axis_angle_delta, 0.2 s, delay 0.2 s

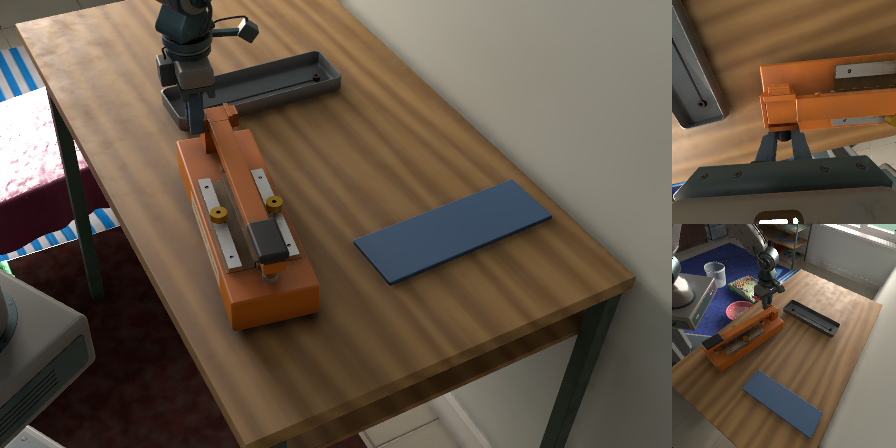R 512 -40 112, 0 -1 -100, -64 -77 1, 19. Base. Camera -326 -757 909, 64 36 -68, 52 -86 4

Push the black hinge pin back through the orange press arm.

position: 0.0 -0.1 0.0; rotation: 0.06 -1.00 -0.05 0.1; gripper: 0.0
base: 0.0 0.0 0.0
